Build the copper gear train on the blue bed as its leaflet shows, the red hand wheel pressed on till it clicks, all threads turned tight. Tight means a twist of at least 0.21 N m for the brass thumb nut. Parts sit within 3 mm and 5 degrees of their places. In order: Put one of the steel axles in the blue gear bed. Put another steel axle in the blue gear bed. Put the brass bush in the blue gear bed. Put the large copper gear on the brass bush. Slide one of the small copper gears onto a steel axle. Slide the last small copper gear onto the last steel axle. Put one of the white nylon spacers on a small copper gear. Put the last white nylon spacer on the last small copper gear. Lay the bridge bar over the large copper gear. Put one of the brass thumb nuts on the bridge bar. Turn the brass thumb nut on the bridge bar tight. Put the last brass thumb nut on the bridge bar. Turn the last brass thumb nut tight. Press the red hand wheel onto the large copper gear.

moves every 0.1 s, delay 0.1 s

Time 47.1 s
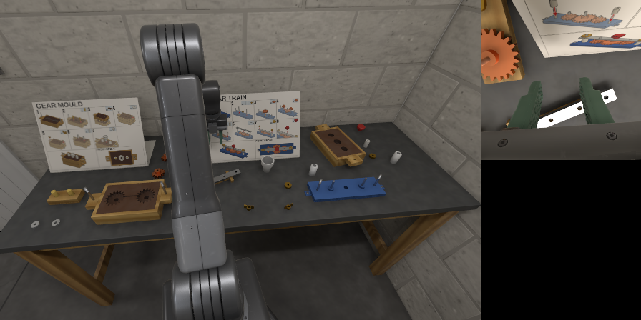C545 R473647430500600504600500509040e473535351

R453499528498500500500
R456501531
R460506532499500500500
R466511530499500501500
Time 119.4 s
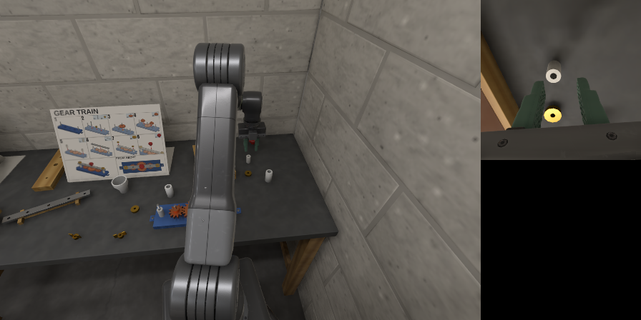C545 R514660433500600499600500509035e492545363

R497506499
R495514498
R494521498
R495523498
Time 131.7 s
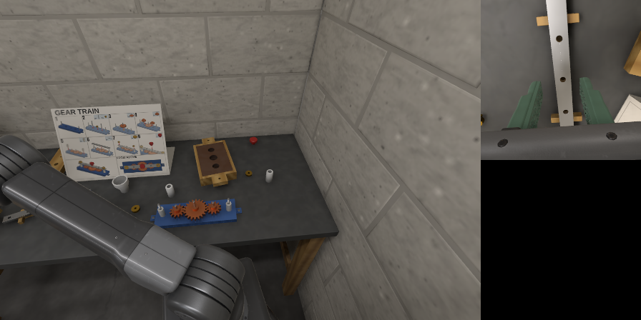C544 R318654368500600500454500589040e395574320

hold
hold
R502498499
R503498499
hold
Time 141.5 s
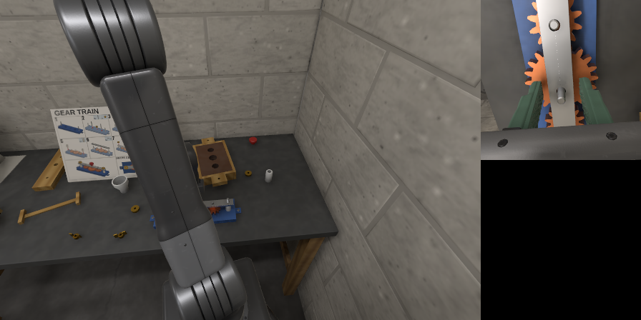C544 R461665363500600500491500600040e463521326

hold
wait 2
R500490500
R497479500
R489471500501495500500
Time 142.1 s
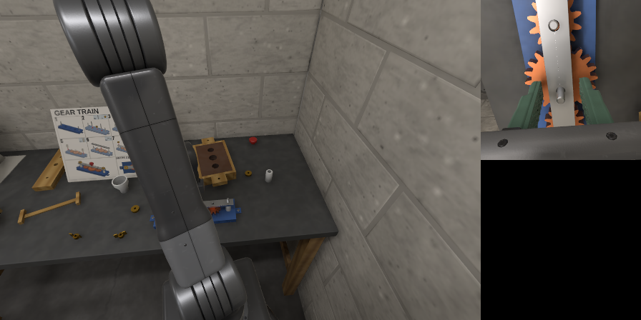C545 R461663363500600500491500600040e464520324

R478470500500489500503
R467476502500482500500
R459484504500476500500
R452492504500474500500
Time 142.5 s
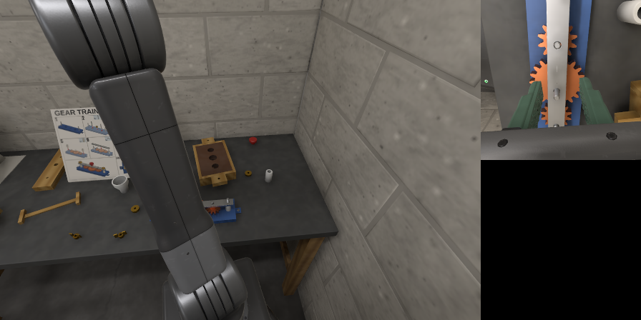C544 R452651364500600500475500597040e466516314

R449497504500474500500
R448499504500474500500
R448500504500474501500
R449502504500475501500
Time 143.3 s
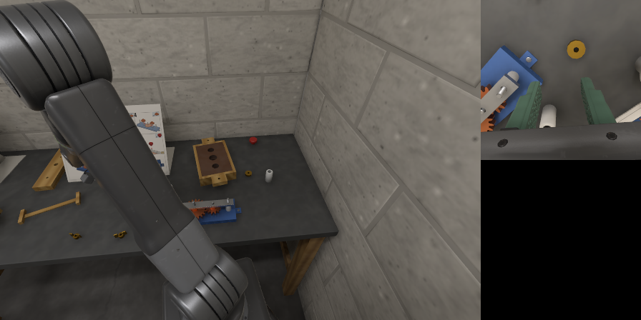C544 R409652368501600501415501552043e444524318

R492518501
R499511500
R501503499
hold
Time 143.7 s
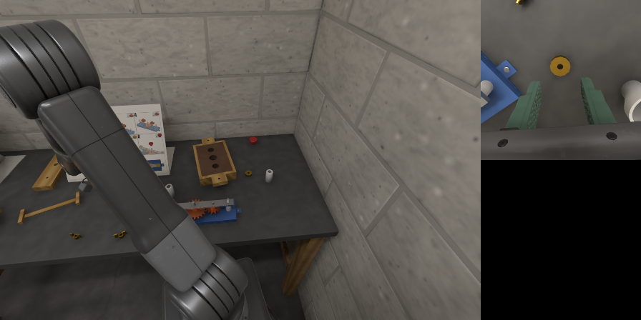C545 R404660368500600500410500543043e438529321

hold
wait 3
R502499500
hold
hold
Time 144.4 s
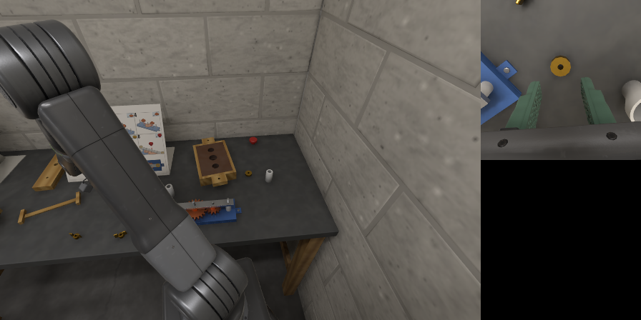C544 R404660368500600501410500544043e438529321

hold
R501509499500496500500
R501520498500493500500
R500530498500491500500
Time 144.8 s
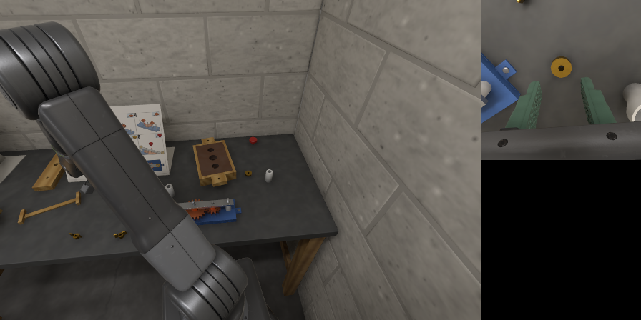C544 R404663368500600500408500540043e437529322

R500535498500490500500
R500529499500493500500
R501519499
R501509499
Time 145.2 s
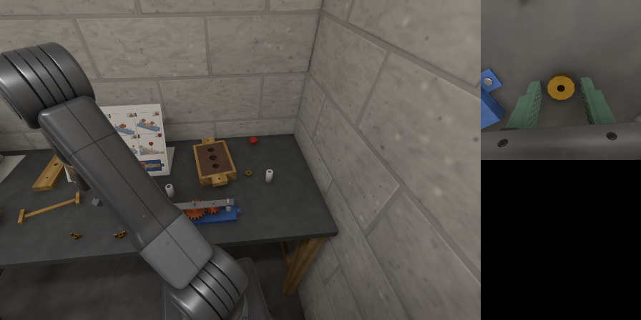C545 R404675368501600500405501530043e430537327

hold
hold
R501498500500500501460
R502499500500500500460
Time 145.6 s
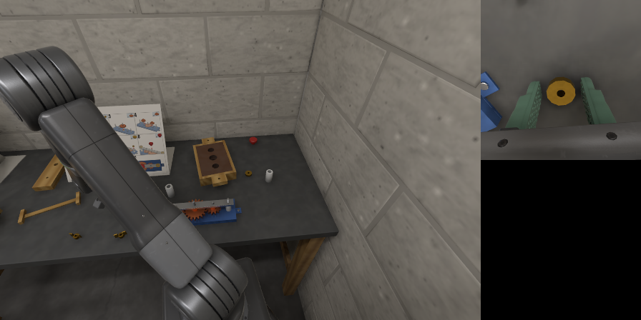C544 R404678368500600500404500530043e428538328

R502499499500500500460
hold
R501499499500500500466
hold
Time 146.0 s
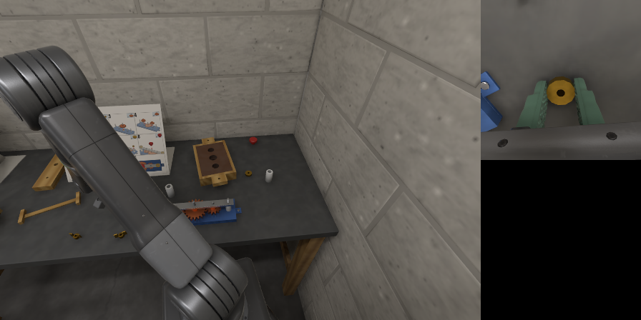C544 R404677367500600500404500529028e428538328

hold
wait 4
R501489500
R501477500
R502463499
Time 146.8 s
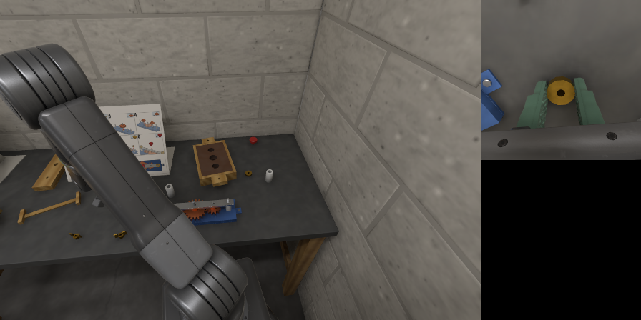C545 R404676367500600500404500529028e429537328

R505454498500499500500
R514454496500492500500
R524461493500483500500
R535475490500470500500
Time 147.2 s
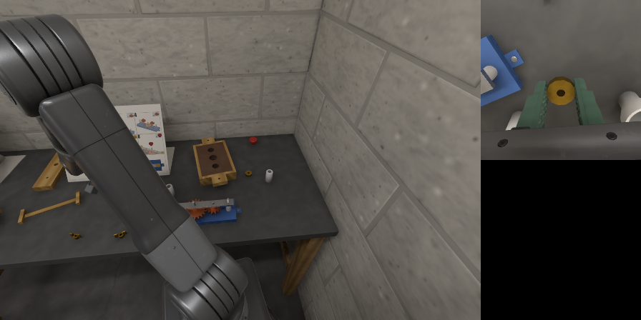C544 R408656366500600500402500521028e440527320

R542488489500459500500
R545499488500457500500
R543504488500462500500
R530508491500473499500
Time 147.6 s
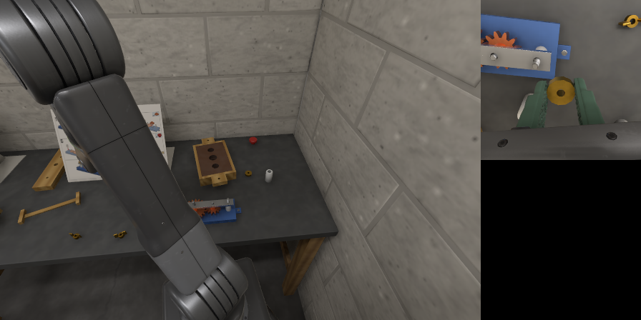C544 R423652362499600500404500471028e453520314

R516509495500483499500
R506506498
R502502500500498500500
hold
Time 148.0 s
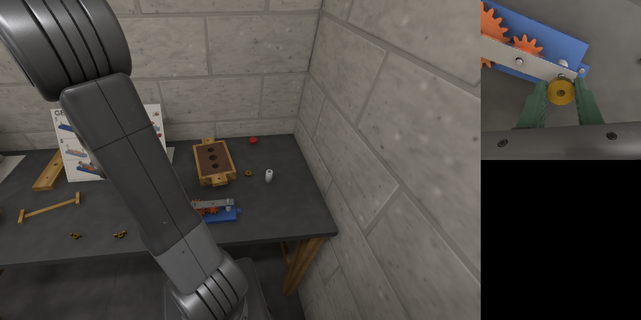C544 R432655360500600500416500445028e455519314

hold
R500499499
hold
R500499499
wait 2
R500502500
R500504500
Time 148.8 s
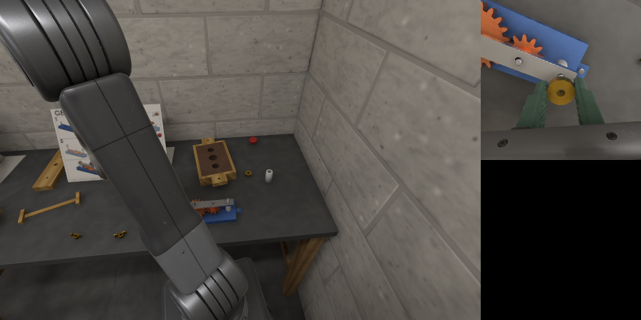C544 R432655360500600500416500445028e455519314

R500505500
R501506500
R501507500
R501508499
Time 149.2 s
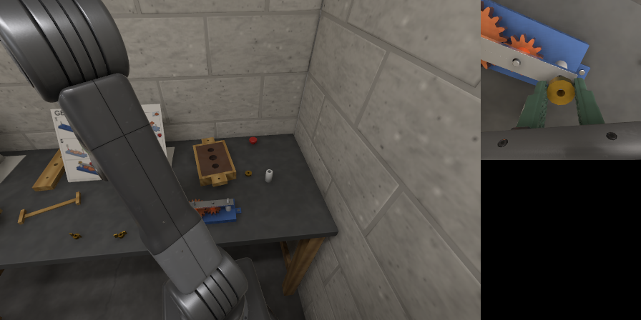C544 R431658360500600500416500445028e453520316

R500507499
R500506500
R501504500
hold
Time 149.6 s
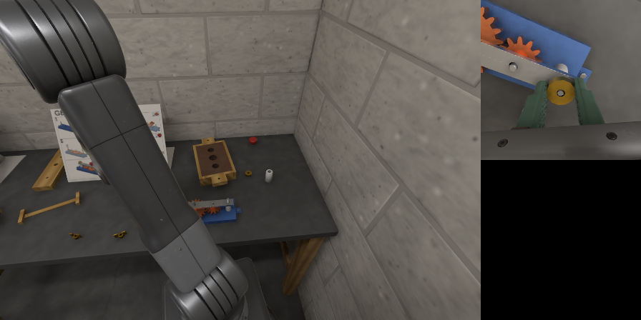C544 R431661360500600500416500445028e451522318

hold
R500502499500523500500
R500502499500546500500
R500502499500555500500
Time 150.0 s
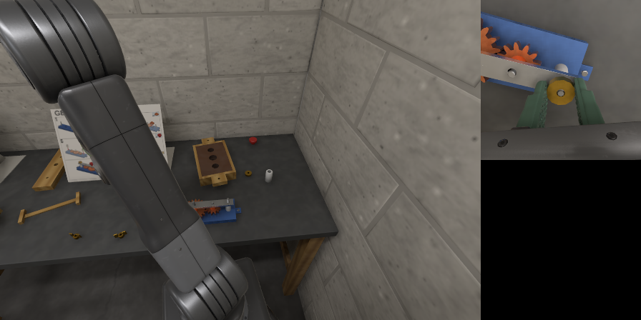C544 R431661360500600500410500457028e451522318

R500502499500556500500
R500502500500556500500
R500502500500556500500
R500502499500556500500
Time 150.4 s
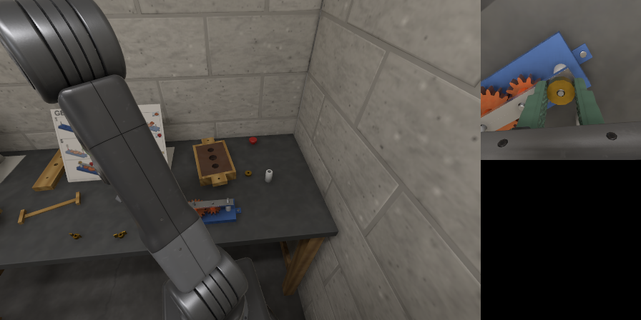C544 R431661360500600500411500546028e450522318

R500502499500556500500
R500502499500556500500
R500502499500557500500
R500502500500557500500
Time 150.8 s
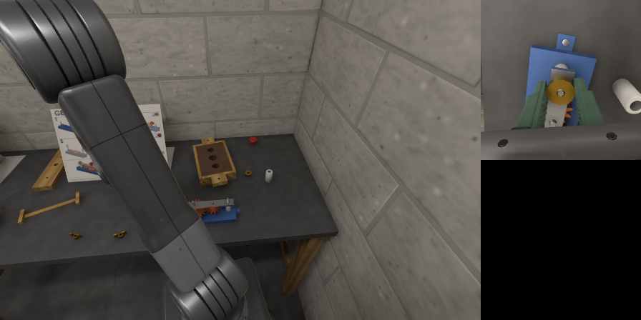C544 R431661360500600500475500597028e450522318

R500502500500556500500
R500501500500556500500
R500501500500556500500
R500501500501556500500
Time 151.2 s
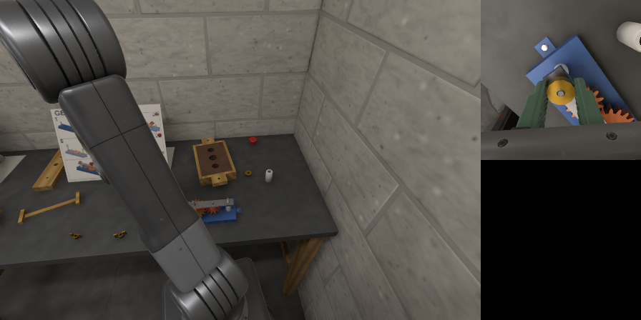C544 R431661360500600500555500584028e451522319

R500501500500556500500
R500501500500556500500
R500501500500556500500
R500501500500556500500
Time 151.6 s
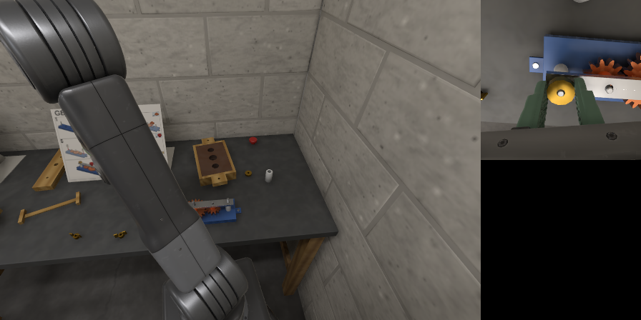C544 R431661360500600500599500516028e451522319

R500501500500556500500
R500501500500557500500
R500501500500557500500
R500501500500556500500
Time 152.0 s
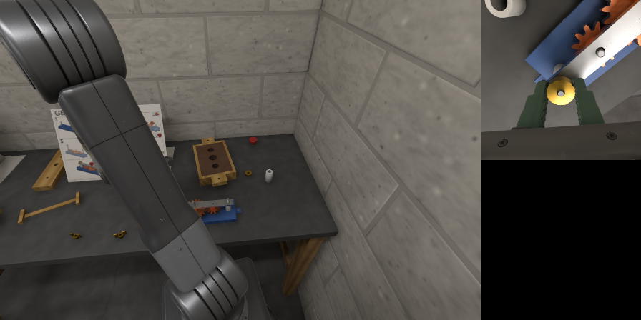C544 R431661360500600500577500437028e451522319

R500501500500556500500
R500501500500556500500
R500501500500556500500
R500501499500556500500
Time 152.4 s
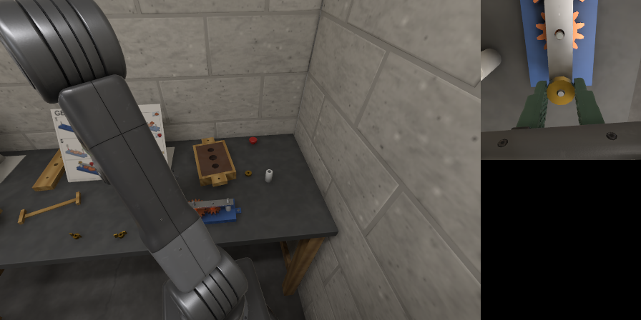C544 R431661360500600500505500400028e451522319

R500501499500552500500
R500501500500533500500
R500501500500513500500
hold
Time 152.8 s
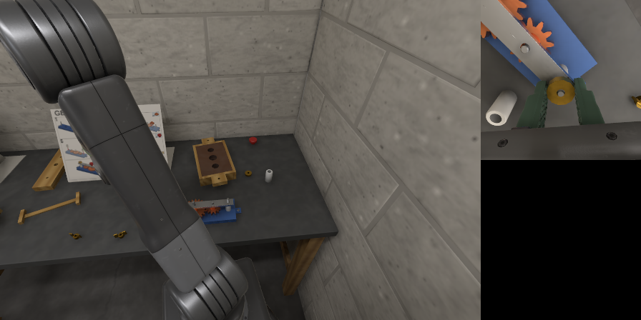C544 R431661360500600500448500415028e450522319

hold
R500501499500500500510
R500501499500500500507
hold
hold
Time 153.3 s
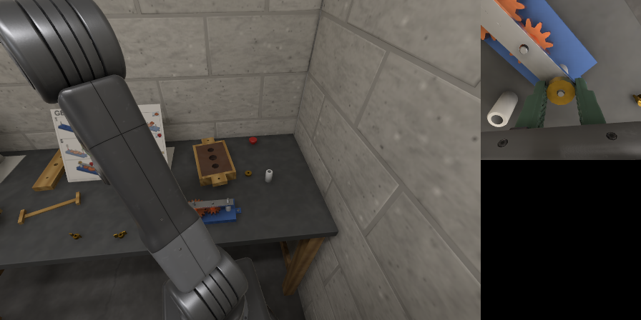C544 R431661360500600500447500415038e450522318

R501499500500496500500
R501499500500476500500
R501499500500455500500
R501500500500445500500
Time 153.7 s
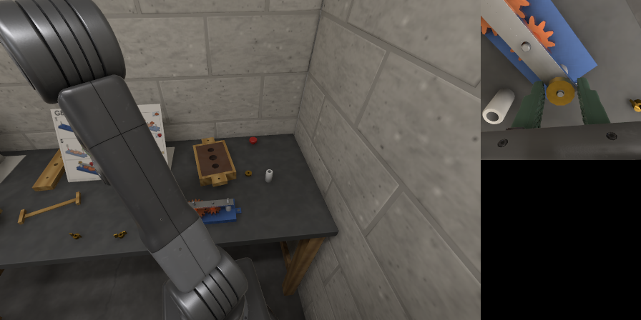C544 R431661360500600500461500408035e450522319

R501500499500444500500
R501500499500444500500
R500499500500443500500
R500499500500443500500
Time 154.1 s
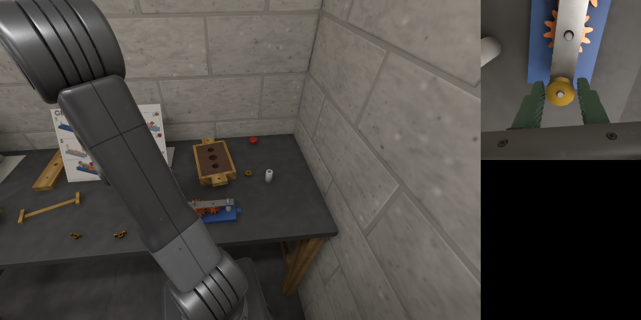C544 R432662360500600500542500409035e450522319

R501499500500443500500
R501500499500443500500
R501500499500443500500
R500500500500443500500
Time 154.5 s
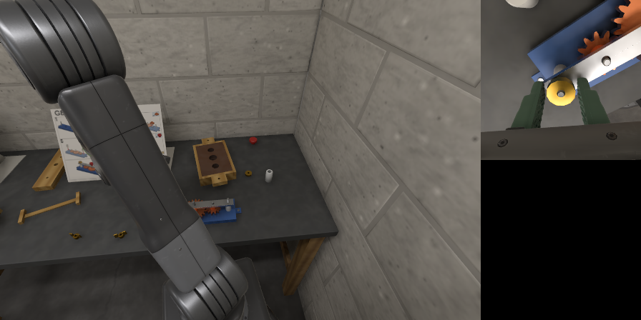C544 R431661360500600500596500473035e450522318

R500499500500444500500
R501499500500444500500
R501499499500443500500
R501500499500443500500
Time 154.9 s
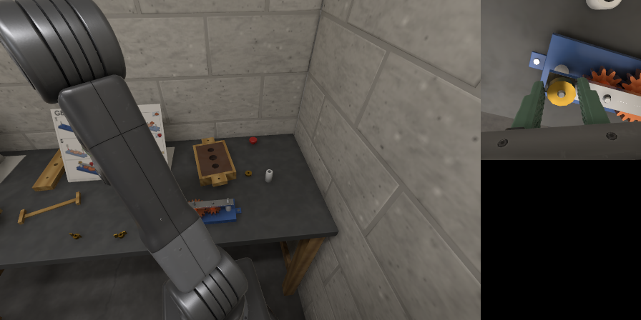C544 R431661360500600500589500545035e451522318

R501500499500443499500
R501500500500443499500
R500499500500443500500
R500499500500444500500
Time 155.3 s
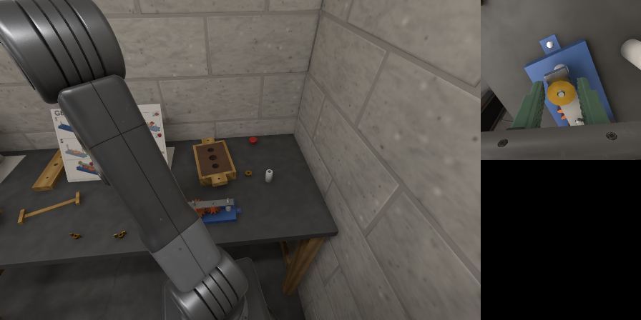C544 R431661360500600500513500599035e450522319

R501500499500444500500
R501500499500443500500
R501499500500447500465
R501499500500467500500
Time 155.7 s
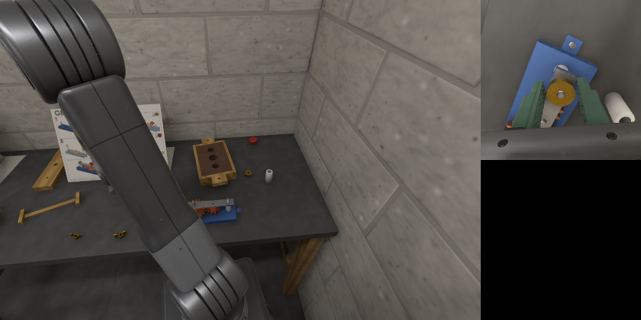C544 R431661360500600500434500575035e450522319

R501500499500488500500
hold
hold
hold
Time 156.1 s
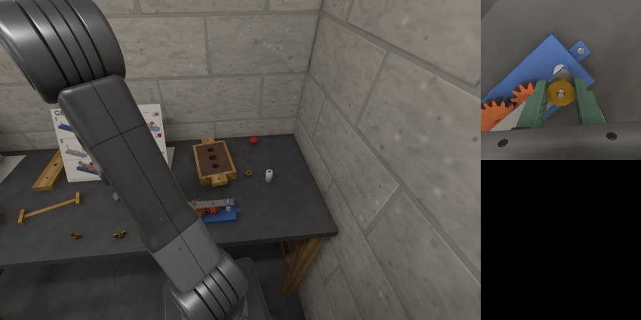C544 R431661360500600500415500552028e450522319

R500500500500504500500
R500500500500524500500
R500500500500546501500
R500500500500555500500
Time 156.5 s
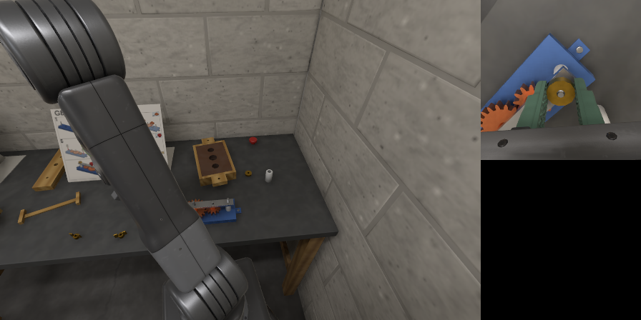C544 R431661360500600500424500565028e450522319

R500499500500556500500
R500499500501557500500
R500499500500557500500
R500499500500557501500
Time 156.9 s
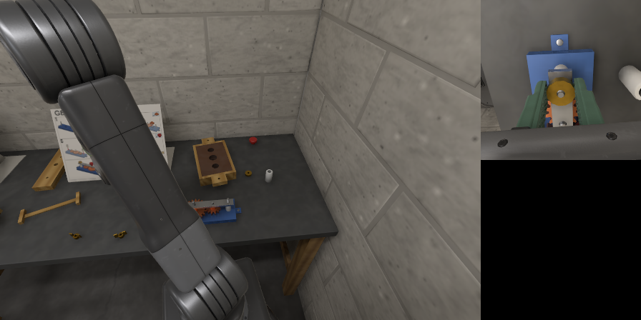C544 R431661360500600500497500600028e450522319

R500499500501557500500
R500499499500557500500
R500499499501557500500
R500499499501557500500
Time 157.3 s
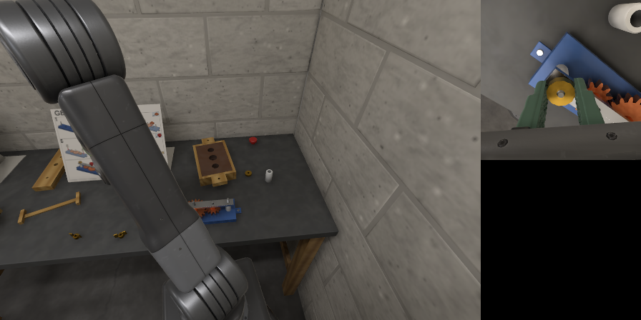C544 R431661360500600500574500567028e450522319

R500499499500557500500
R500499499500557500500
R500499500501556500500
R500499499500556500500
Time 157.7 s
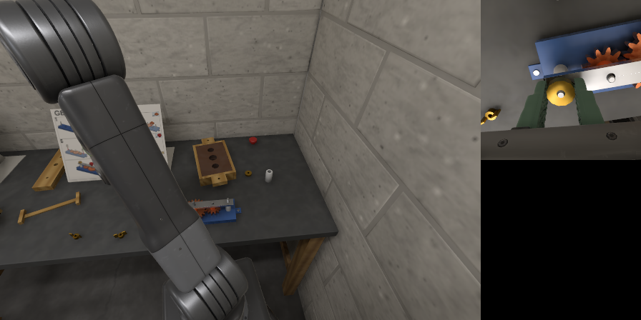C544 R431662360500600500599500488028e450522319

R500499499500557500500
R500499499500557500500
R500499499500557500500
R500499499500557500500
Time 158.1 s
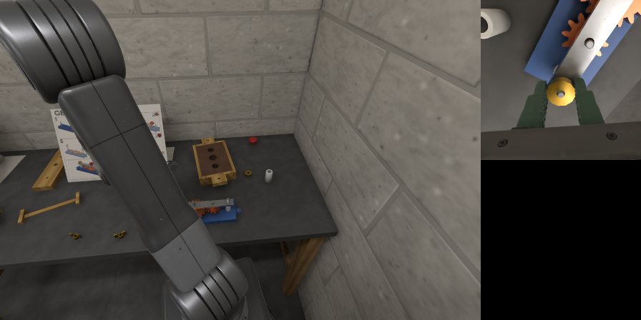C544 R431662360500600500556500417028e450522319

R500499500500557500500
R500499500500557500500
R500499500500553500500
R500499500500533500500
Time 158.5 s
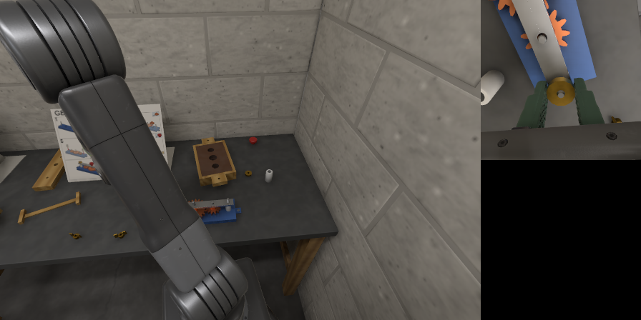C544 R431662360500600500474500403028e450522319

R500499500500512500500
hold
hold
R500499500500499500510
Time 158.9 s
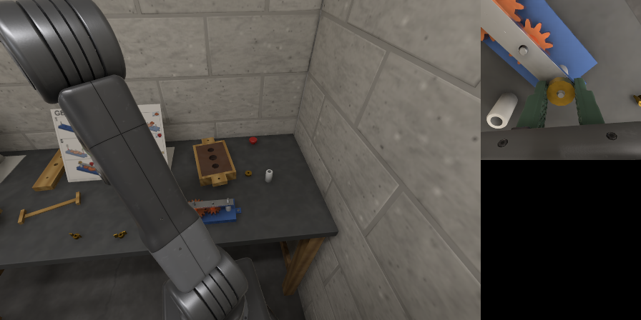C544 R431662360500600500447500415028e450522319

R500499500500499500507
hold
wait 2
R501499499500500500500
R501499499500496500500
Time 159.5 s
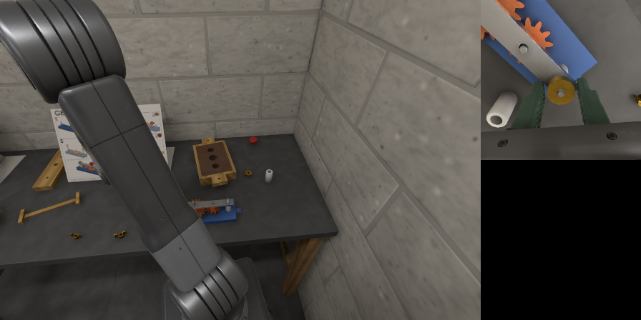C544 R431662360500600500447500415035e450522319

R501499499500476500500
R501500499500455500500
R501500499500445500500
R501500500500443500500
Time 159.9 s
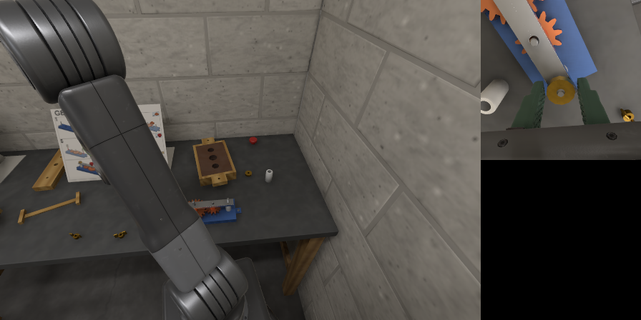C544 R431661360500600500479500402035e450522319

R500499500500443500500
R500499500500444500500
R501499499500444500500
R501500499500443500500
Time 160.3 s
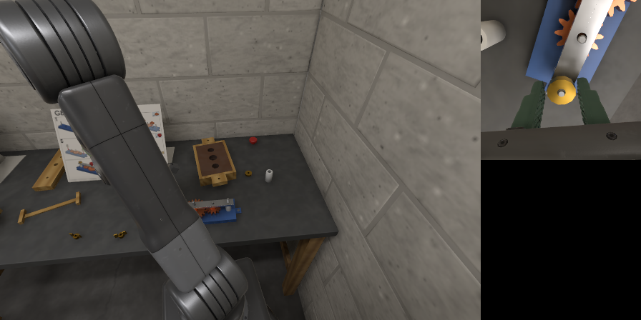C544 R431661360500600500552500414035e450522319

R501500500500443500500
R501500500500443500500
R501499500500443500500
R500499499500443500500
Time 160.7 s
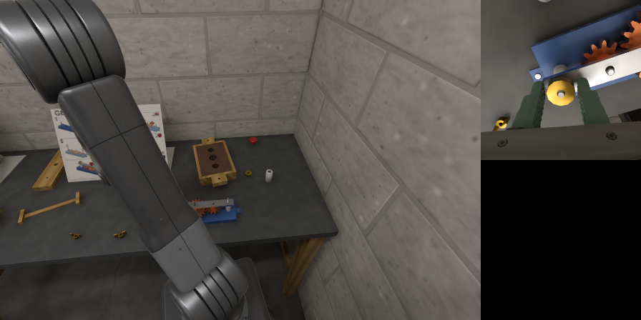C544 R431661360500600500600500494035e450522319

R500499499500444500500
R501500500500444500500
R501500500500443500500
R501500500500443500500
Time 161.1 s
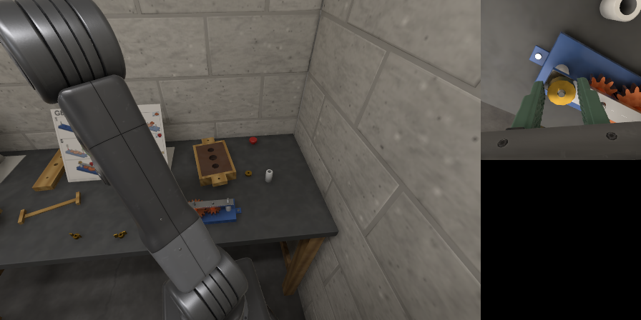C544 R431661360500600500578500563035e450522319

R500499499500443500500
R500499499500443500500
R501499499500443500500
R501500500500444500500
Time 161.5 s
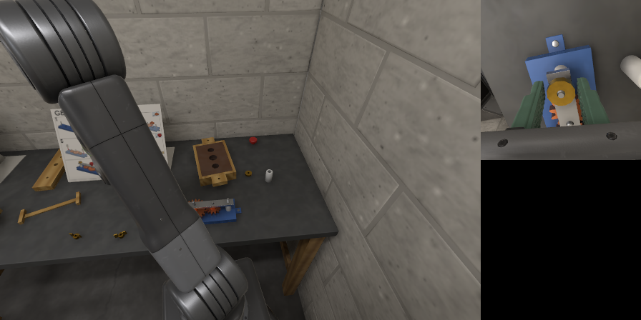C544 R431661360500600500492500600035e450522319

R501500500500444500500
R501500500500447500465
R501499499501467500500
R501499499501488500500
